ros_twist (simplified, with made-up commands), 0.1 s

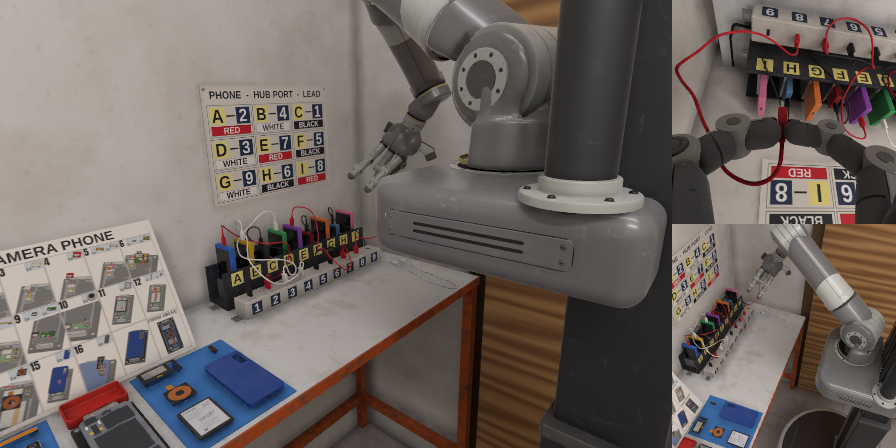R 587 -409 1059, 51 9 -85, -13 99 3, 2, tips 0 -15 156, 30 126 156, 0 10 159, -30 126 155. Base. Camera -153 535 1267, 68 -68 -27, -72 -70 -4

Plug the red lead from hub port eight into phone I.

twist: {linear: {x: 0.224, y: -0.035, z: -0.032}, angular: {x: 0.07, y: -0.11, z: -0.34}}
gripper: {position: 0.000}
thumb: {thumb_x: 0.000, thumb_y: 0.000, thumb_z: 0.000}
index: {index_x: 0.000, index_y: 0.000, index_z: 0.000}
middle: {middle_x: 0.000, middle_y: 0.000, middle_z: 0.000}
ring: {ring_x: 0.000, ring_y: 0.000, ring_z: 0.000}
cmd_vel: {linear: {x: 0.000, y: 0.000}, angular: {z: 0.00}}
